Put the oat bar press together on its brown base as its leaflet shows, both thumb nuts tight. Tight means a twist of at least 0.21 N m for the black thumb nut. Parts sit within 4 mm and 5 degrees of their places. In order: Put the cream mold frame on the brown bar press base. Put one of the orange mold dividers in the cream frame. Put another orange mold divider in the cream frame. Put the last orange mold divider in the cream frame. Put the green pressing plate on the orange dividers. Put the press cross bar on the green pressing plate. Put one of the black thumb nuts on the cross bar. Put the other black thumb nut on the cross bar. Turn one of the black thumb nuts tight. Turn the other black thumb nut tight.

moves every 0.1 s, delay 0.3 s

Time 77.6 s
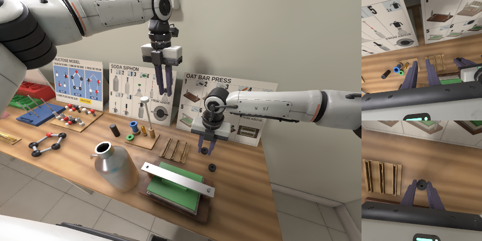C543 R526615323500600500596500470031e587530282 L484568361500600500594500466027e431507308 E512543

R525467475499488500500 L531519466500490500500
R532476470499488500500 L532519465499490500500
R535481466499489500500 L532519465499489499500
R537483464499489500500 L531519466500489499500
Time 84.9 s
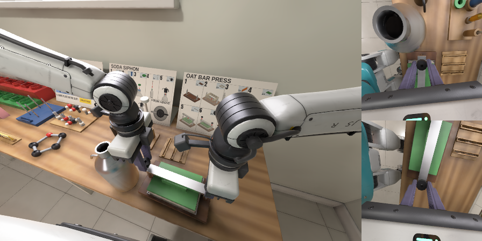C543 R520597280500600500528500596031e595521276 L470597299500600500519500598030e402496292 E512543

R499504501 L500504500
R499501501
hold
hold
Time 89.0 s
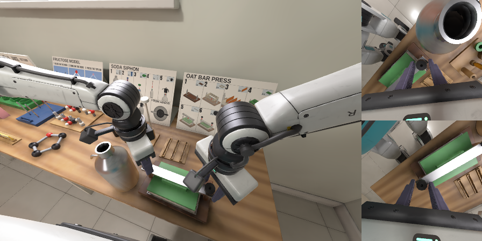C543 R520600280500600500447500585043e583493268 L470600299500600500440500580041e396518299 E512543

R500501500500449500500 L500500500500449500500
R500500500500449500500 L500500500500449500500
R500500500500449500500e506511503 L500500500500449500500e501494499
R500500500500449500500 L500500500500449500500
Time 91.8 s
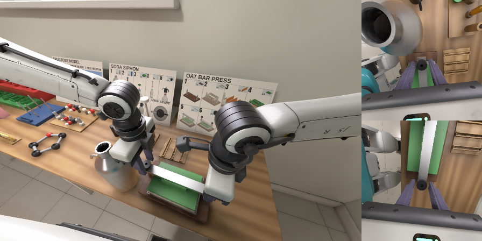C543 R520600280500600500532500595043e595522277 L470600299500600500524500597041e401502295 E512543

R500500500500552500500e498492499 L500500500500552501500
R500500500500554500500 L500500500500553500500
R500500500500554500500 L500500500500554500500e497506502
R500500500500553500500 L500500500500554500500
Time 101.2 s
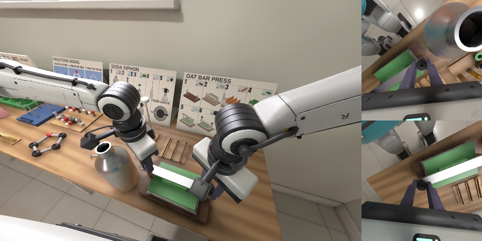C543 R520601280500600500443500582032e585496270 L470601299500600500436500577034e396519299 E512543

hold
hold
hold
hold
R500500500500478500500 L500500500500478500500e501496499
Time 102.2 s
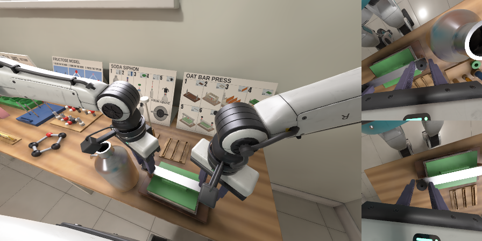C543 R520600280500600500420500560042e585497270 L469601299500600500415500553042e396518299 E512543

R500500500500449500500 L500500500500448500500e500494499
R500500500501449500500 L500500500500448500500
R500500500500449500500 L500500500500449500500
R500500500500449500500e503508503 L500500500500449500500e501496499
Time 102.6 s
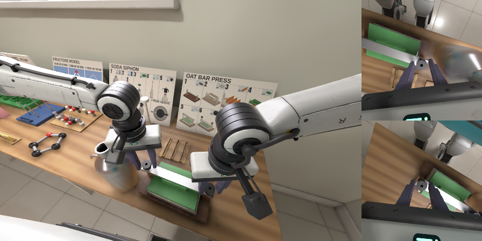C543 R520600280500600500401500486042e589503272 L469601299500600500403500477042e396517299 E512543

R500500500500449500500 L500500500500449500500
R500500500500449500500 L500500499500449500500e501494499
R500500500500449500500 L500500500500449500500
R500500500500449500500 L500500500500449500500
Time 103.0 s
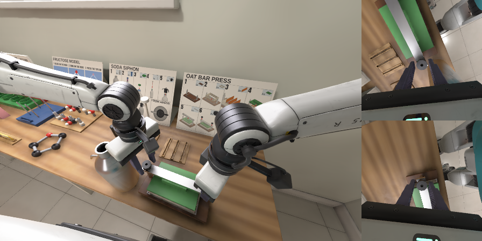C543 R520601280500600500440500420042e591508274 L470601299500600500448500415042e397515298 E512543

R500500500500449500500e502507502 L500500500500449500500e501494499
R500500500500449500500 L500500500500449500500
R500500500500449500500 L500500500500449500500e502495499
R500500500500449500500 L500500500500449499500
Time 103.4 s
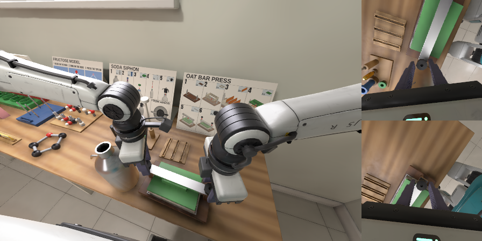C543 R520601280500600500515500401042e593513275 L469601299500600500523500403042e397513298 E512543

R500500500500449500500e501506501 L500500500500449499500e501494498
R500500500500449500500 L500500500499449500500
R500500500500449500500 L500500500499449500500
R500501500500449500500 L500500500500449500500e503493498
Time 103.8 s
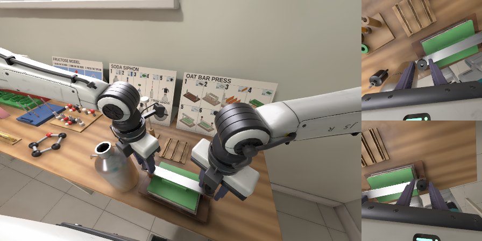C543 R520600280500600500580500440042e594516276 L469601299500600500585500448042e398511298 E512543

R500500500500449500500 L500500500500449500500
R500500500500449500500e500504501 L500500500500449500500
R500500500500449500500 L500500500500449500500
R500500500501449500500 L500500500500449500500e503491497
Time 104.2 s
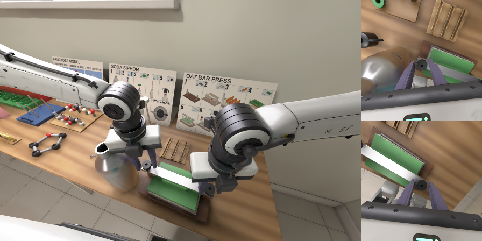C543 R520601280500600500599500515042e594519276 L470601299500600500597500523042e399508297 E512543

R500500500501449500500 L500500500500449500500
R500500500500453499478 L501499500500453500477
R500500500500475499500
R500500500500501500500 L500500500500502500500
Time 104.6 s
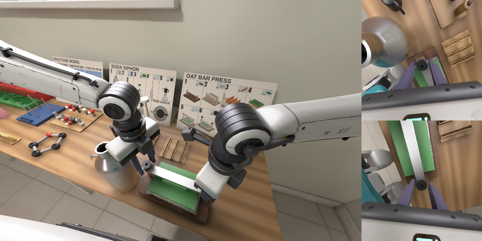C543 R520600280500600500560500580042e595522276 L469601299500600500552500585042e400505296 E512543

R500500500500527500500e500494499 L500500500500527500500e498502501
R500500500500545500500 L500500500500545500500
R499500500500552500500 L500500500500552500500
R500501500500553500500e499493499 L500500500500553500500e496506501
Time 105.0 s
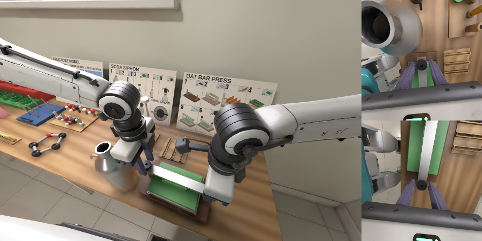C543 R520600280500600500540500591042e595523277 L470601299500600500533500594034e401504296 E512543

R500500500500554500500 L499500500500554500500
R500499500500554501500 L499500500500554500500e496506501
R500499500500553500500 L499500500500553500500
R500499500500553500500e499491498 L499500500500553500500e497506501
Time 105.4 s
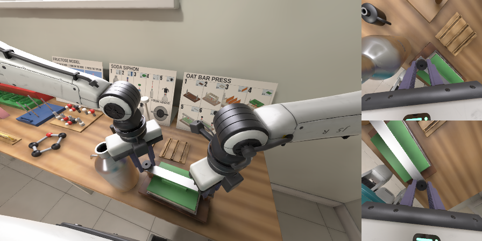C543 R520601280500600500593500535031e594520277 L470601299500600500590501543031e400506297 E512543

R500499500500554500500 L499500500500554500500
R500499500500554500500 L499500500500554500500e497505501
R500499500500554500500 L499500500500554500500
R500499500500553500500 L499500500500553500500
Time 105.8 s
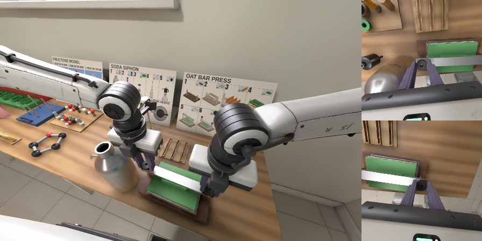C543 R520601280500600500590500456030e593517276 L470601299500600500593500464031e399509297 E512543

R500499500500553500500e498490497 L499500500500553500500e498504500
R500499500500554500500 L499500500500554500500
R500500500500554500500 L499500500500554500500
R500500500500553500500e497489497 L499500500500553500500e498504500
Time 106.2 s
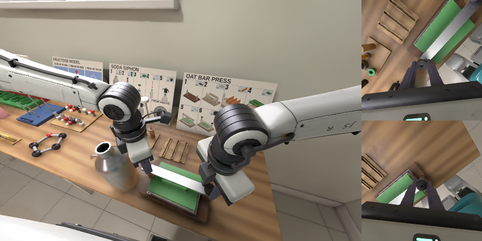C543 R520601280500600500529500404030e593515275 L470601299500600500537500407031e398512298 E512543

R500499500500553500500 L499500500500553500500
R500499500500554500500 L499500500500554500500
R500499500500554500500 L499500500500554500500e499503500
R500499500500553500500 L499500500500553500500
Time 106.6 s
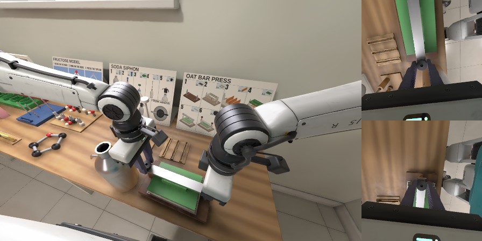C543 R520601280500600500449500414030e591510274 L470601299500600500457500410031e397514298 E512543

R500499500500553500500e494487496 L499500500500553500500
R500499500500554500500 L499500500500554500500
R500499500500554500500 L499500500500554500500e500502500
R500499500500553500500 L499500500500553500500
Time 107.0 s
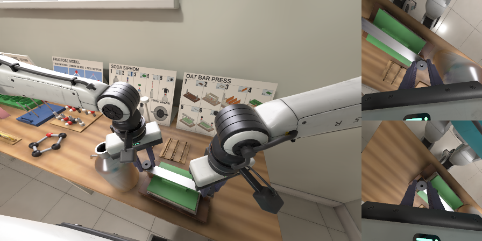C543 R520601280500600500402500479030e590506273 L470601299500600500405500470031e396516299 E512543

R500499500500553500500 L499500500500553500500
R500499500500551500512e491485494 L499500500500551500511e500503501
R500499500500535500500 L499500500500535500500
R500499500500518500500 L499500500500518500500
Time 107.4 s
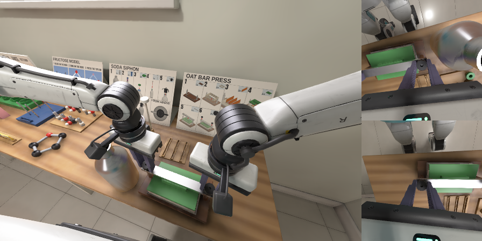C543 R520601280500600500418500557030e587500271 L470601299500600500413500549031e396518299 E512543

R500499500500507500500 L499500500500507500500
hold
L501500500
L501500500500500500500
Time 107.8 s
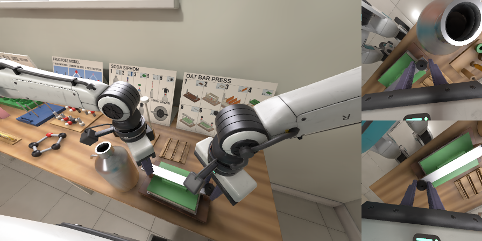C543 R520601280500600500451500587038e584495270 L469601299500600500444500583042e396519299 E512543

hold
hold
R500500500500477500500 L500500500500477500500
R500500500500454500500 L500500500500454500500e501496499
R500501500500447500500 L500500500500447500500
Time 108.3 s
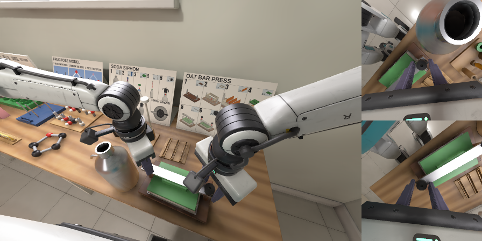C543 R520601280500600500451500587042e584495270 L470601299500600500444500583042e396519299 E512543

R500500500500446500500 L500500500500446500500
R500500500500446500500e506511504 L500500500500446500500e502495500
R500500500500446500500 L500500500500446500500
R500500500500446500500 L500500500500446500500
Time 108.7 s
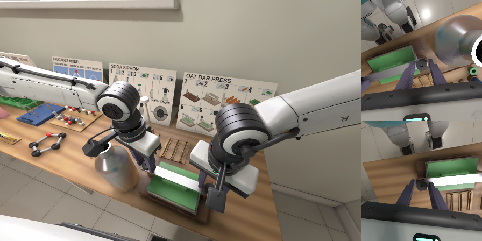C543 R520601280500600500413500549042e587500271 L470601299500600500409500542042e396518299 E512543

R500500500500446500500 L500500500500446500500e502494499
R500500500500446500500 L500500500500446500500
R500500500500446500500e505508502 L500500500500446500500
R500500500500447500500 L500500500499446500500
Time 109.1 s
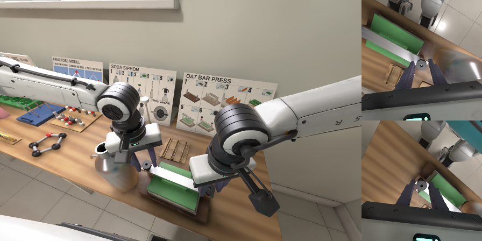C543 R520601280500600500405500469042e590506273 L470601299500600500408501461042e396517299 E512543

R500500500500447500500 L500500500499446500500e503494499
R500501500500446500500 L500500500500446500500
R500500500500446500500e503508502 L500500500500446500500
R500500500500446500500 L499500500500446500500
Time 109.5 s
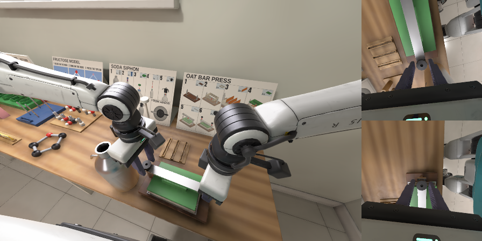C543 R520601280500600500459500409042e591510274 L470601299500600500467500406042e397515298 E512543

R500500500500446500500 L500500500500446500500e503493499
R500500500500446500500 L500500500499446500500
R500500500500446500500e502505501 L500500500499446500500
R500500500500446500500 L500500500500446500500
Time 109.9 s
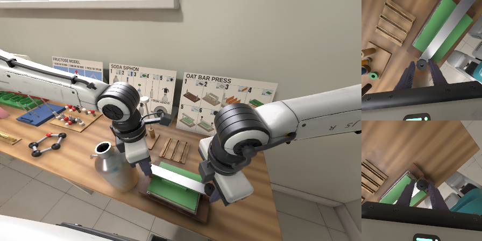C543 R520601280500600500539500408042e593514275 L469601299500600500547500412042e397512298 E512543

R500500500500446500500 L500500500500447500500e503491498
R500500500500446500500 L500500500500447500500
R500500500500446500500 L500499500500446500500
R500501500500446499500 L500500500500446500500
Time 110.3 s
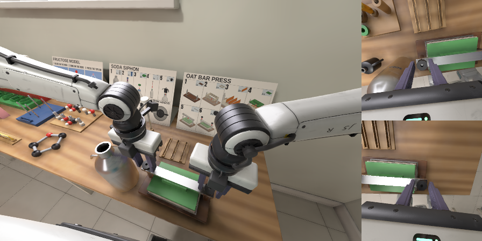C543 R520601280500600500594500467042e594517276 L470601299500600500597500476042e398510298 E512543

R500500500500446499500e499504501 L500500500500446500500e503493498
R500500500500446500500 L500500500500446500500
R500500500500451500477 L500500500500450500478
R500500500500474500500
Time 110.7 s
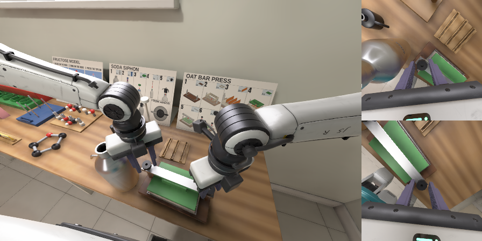C543 R520601280500600500588500548042e594522277 L469601299500600500584500554042e400507297 E512543

R500500501500501500500 L500500500500501499500e500498499
R500500500500527500500 L500500500500527500500e500501501
R500500500501545500500e498492499 L500500500500545500500
R500500500501553500500 L500500500500553500500
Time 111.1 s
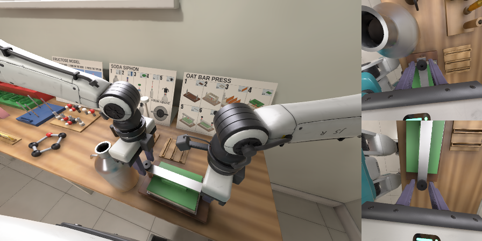C543 R520601280500600500542500591042e595523277 L469601299500600500534500594042e400505296 E512543

R500500500500554500500 L500500500500554500500
R500500500500554500500e498492499 L500500500500553500500e498505501
R500500500500554500500 L500500500500553500500
R500500500500553500500 L500500500500554500500
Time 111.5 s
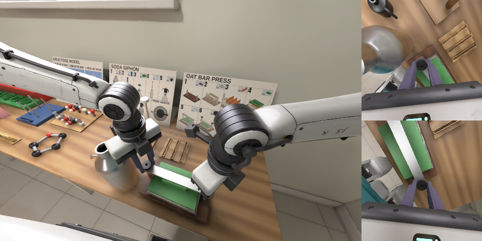C543 R520601280500600500585500553030e594521277 L470601299500600500580500560030e400507297 E512543

R500500500500553500500e498492498 L499500500500554500500e498505501
R500500500500554500500 L499500500500554500500
R500500500500554500500 L499500500500554500500
R500500500500554500500e498491498 L499500500500554500500e498505501
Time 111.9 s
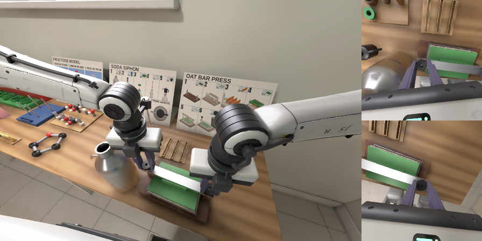C543 R520601280500600500596500474030e594518276 L470601300500600500598500482030e399510298 E512543

R500500500500554500500 L499500500500553500500
R500500500500554500500 L499500500500553500500
R500500500500553500500e498491497 L499500500500554500500e498504500
R500500500500553500500 L499500500500554500500
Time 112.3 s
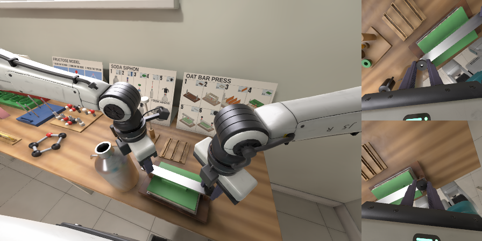C543 R520601280500600500546500411030e593515275 L470601299500600500553500415030e398512298 E512543

R500500500500554500500 L499500500500554500500e498503500
R500500500500554500500 L499500501501554500500
R500500500500553500500e496488497 L499500501501552500500
R500500500500547500500 L499500501501547500500
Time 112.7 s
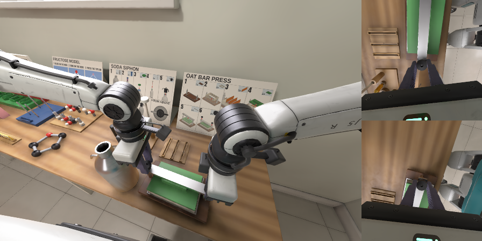C543 R520601280500600500466500406030e592511275 L470601299500600500474500403030e397514299 E512543

R500500500500541500500 L499500501501542500500e499502500
R500500500500536500500 L499500501500536500500
R500500500500532500500 L499500501500532500500
R500500500500527500500 L499500501500528500500
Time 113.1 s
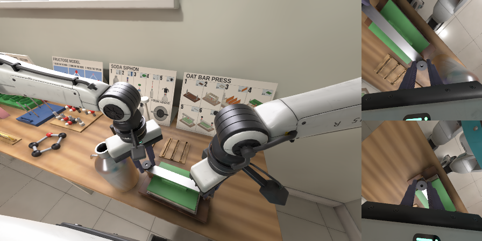C543 R520601280500600500410500457030e590506274 L470601299500600500414500450030e397516299 E512543

R500500500500522500500 L499500501500522500500
R500500500500512500500 L499500501500513500500
R500500500500504500500
hold
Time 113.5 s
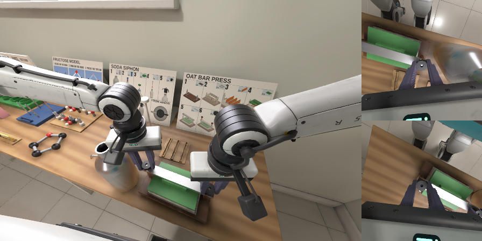C543 R520601280500600500400500505030e589504273 L470602299500600500400500496030e396518299 E512543

hold
R500500500500509500500
R500500500500518500500
R500500500500520500500e497493497
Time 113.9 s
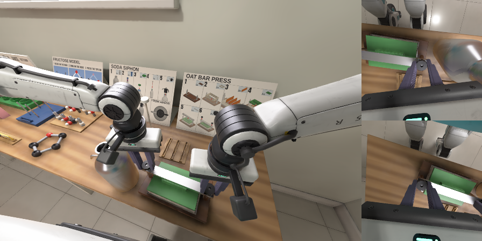C543 R520601280500600500401500516030e588503273 L470602299500600500400500506030e396518299 E512543

R500500500500518500500 Le500496499
R500500500500511500500 L500500501501501500500
hold
hold
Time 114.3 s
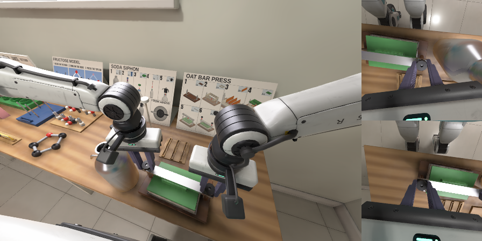C543 R520601280500600500407500536030e588501272 L470601299500600499400500507030e396518299 E512543

R500500500500505500500
R500500500500509500500
R500500500500510500500
R500500500500509500500
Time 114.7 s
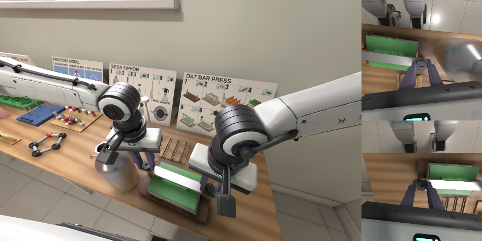C543 R520601280500600500410500544030e587501272 L470602299500600500400500507030e396517299 E512543

R500500500500506500500
hold
hold
R500500500500502500516 L499500501500501500516
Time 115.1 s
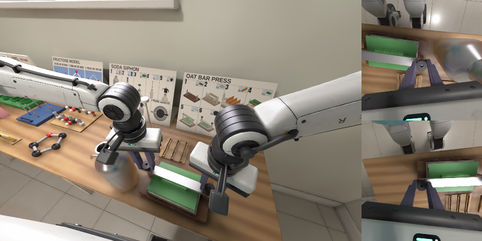C543 R520601280500600500416500554030e587500272 L470602299500600500400500507030e396517299 E512543

hold
hold
hold
hold
hold
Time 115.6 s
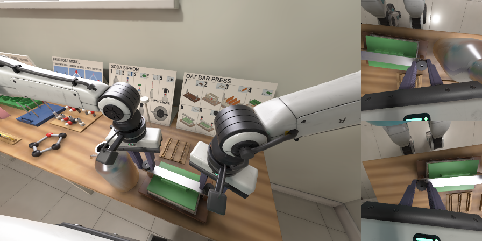C543 R520601280500600500417500556044e587500272 L470602299500600500400500508030e396517299 E512543

hold
L500500500500500500500
hold
hold
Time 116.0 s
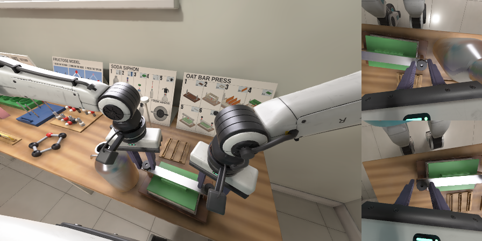C543 R520601280500600500417500556046e587500271 L469602300500600500400500508045e396517299 E512543

hold
hold
R500494500 L500494500
R501487500 L500486500
R504477499 L500475500
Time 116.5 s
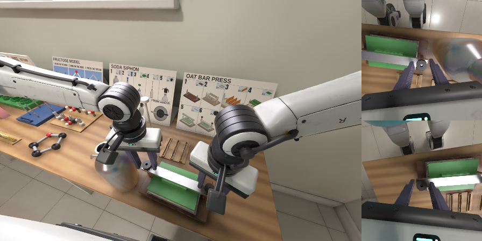C543 R520601280500600500417500556046e587500271 L470602299500600500400500508046e396517299 E512543

R508469497 L500465500
R516464494 L500457499e497482490
R524462491 L500452500e500480490
R528463490 L500452500e500482491
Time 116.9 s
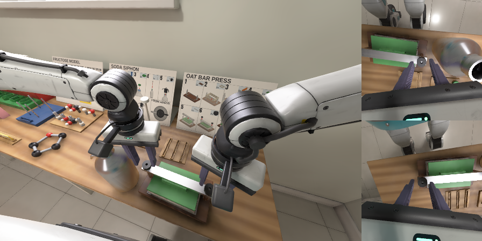C543 R522593280500600501418500557046e589497269 L470593299500600500400500508046e396515297 E512543

R527467490 L500455499e501483492
R520476492 L500466500e502487494
R514485495 L500478500e503491497
R507493498 L500490500
